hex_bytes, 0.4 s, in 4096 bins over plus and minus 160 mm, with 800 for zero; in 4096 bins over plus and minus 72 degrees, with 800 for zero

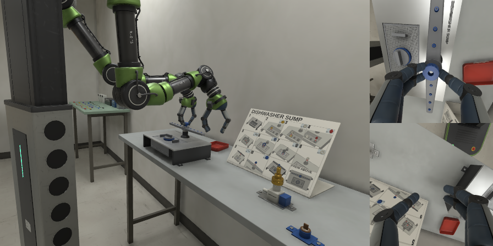R 139 219 997, 0 100 0, -91 0 41, 48, tips 0 -33 145, 12 32 147, -12 32 147. L 15 250 1281, -11 99 -6, 83 13 54, 21, tips 0 21 145, 12 -18 147, -12 -18 146. Base. Camera 413, 1 19 98, 100 -4 0

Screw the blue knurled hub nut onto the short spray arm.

8008008008008008009D08008008008008008008008008007FB800801800800800E3F8008B883D80075284680076083B800800800
